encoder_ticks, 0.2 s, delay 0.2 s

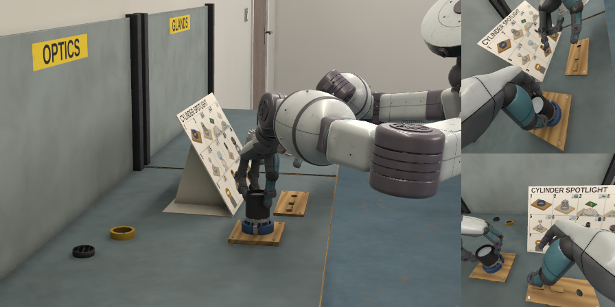R joints 111 43 -68 134 51 -75 99, 623 52 143, 0 54 -84, 100 1 1, 48, tips 21 11 153, 21 104 155, 8 55 93. L joints 138 76 -98 128 86 -55 13, 623 252 99, 0 1 -100, -75 66 1, 52, tips 22 -20 153, 34 -91 155, 9 -93 154. Torso joints 278. Base. Camera 149 1928 600, 30 -93 -22, -95 -31 1
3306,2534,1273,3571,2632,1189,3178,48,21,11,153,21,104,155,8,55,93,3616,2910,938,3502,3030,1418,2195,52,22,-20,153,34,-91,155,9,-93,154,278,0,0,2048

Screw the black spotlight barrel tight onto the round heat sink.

3307,2533,1273,3571,2632,1188,3178,48,21,11,153,21,104,155,8,55,93,3571,2867,979,3382,3345,1354,1639,37,22,-30,153,34,-87,154,9,-89,153,278,0,0,2048
